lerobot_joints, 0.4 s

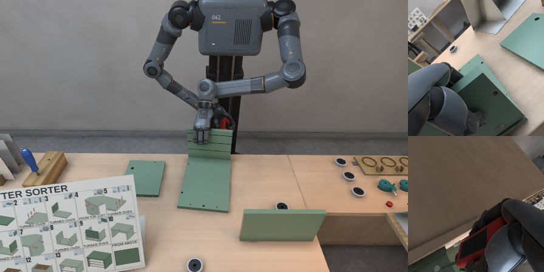R joints -4 36 -90 88 -98 -59 11, 240 -19 37, 100 -9 2, 9 87 -49, 36, tips 11 21 122, 26 70 124, 6 76 124, -15 69 121. L joints 57 17 -98 102 14 -82 106, 413 -133 117, 2 -1 -100, -99 14 -2, 9, tips 16 -38 122, 25 -63 124, 6 -63 125, -14 -62 121. Torso joints 755. Base. Camera 1287 -111 830, -78 0 -62, -1 100 1
{"right_j1.pos": -3.6, "right_j2.pos": 36.4, "right_j3.pos": -89.7, "right_j4.pos": 87.7, "right_j5.pos": -97.6, "right_j6.pos": -59.3, "right_j7.pos": 10.9, "right_grip.pos": 37, "right_thumb_x.pos": 11.0, "right_thumb_y.pos": 20.7, "right_thumb_z.pos": 122.4, "right_index_x.pos": 25.6, "right_index_y.pos": 70.1, "right_index_z.pos": 124.4, "right_middle_x.pos": 5.6, "right_middle_y.pos": 75.8, "right_middle_z.pos": 124.3, "right_ring_x.pos": -14.5, "right_ring_y.pos": 68.8, "right_ring_z.pos": 121.0, "left_j1.pos": 57.3, "left_j2.pos": 17.0, "left_j3.pos": -97.8, "left_j4.pos": 102.4, "left_j5.pos": 13.8, "left_j6.pos": -81.7, "left_j7.pos": 106.0, "left_grip.pos": 9, "left_thumb_x.pos": 16.5, "left_thumb_y.pos": -37.6, "left_thumb_z.pos": 122.4, "left_index_x.pos": 25.0, "left_index_y.pos": -63.0, "left_index_z.pos": 124.5, "left_middle_x.pos": 5.6, "left_middle_y.pos": -62.8, "left_middle_z.pos": 124.5, "left_ring_x.pos": -13.9, "left_ring_y.pos": -62.4, "left_ring_z.pos": 121.5, "t1.pos": 754.7, "forward.pos": 0.0, "left.pos": 0.0, "turn_left.pos": 0.0}

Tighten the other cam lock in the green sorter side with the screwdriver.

{"right_j1.pos": -3.5, "right_j2.pos": 36.7, "right_j3.pos": -89.7, "right_j4.pos": 88.2, "right_j5.pos": -97.4, "right_j6.pos": -59.0, "right_j7.pos": 10.8, "right_grip.pos": 22, "right_thumb_x.pos": 19.0, "right_thumb_y.pos": 66.6, "right_thumb_z.pos": 102.5, "right_index_x.pos": 23.7, "right_index_y.pos": 42.3, "right_index_z.pos": 113.7, "right_middle_x.pos": 5.6, "right_middle_y.pos": 59.4, "right_middle_z.pos": 119.3, "right_ring_x.pos": -13.5, "right_ring_y.pos": 61.3, "right_ring_z.pos": 119.0, "left_j1.pos": 56.9, "left_j2.pos": 17.0, "left_j3.pos": -97.9, "left_j4.pos": 102.4, "left_j5.pos": 14.1, "left_j6.pos": -81.6, "left_j7.pos": 105.9, "left_grip.pos": 0, "left_thumb_x.pos": 18.0, "left_thumb_y.pos": -49.1, "left_thumb_z.pos": 117.4, "left_index_x.pos": 24.5, "left_index_y.pos": -55.0, "left_index_z.pos": 122.0, "left_middle_x.pos": 5.6, "left_middle_y.pos": -58.3, "left_middle_z.pos": 123.0, "left_ring_x.pos": -13.9, "left_ring_y.pos": -59.9, "left_ring_z.pos": 120.9, "t1.pos": 754.0, "forward.pos": 0.0, "left.pos": 0.0, "turn_left.pos": 0.0}
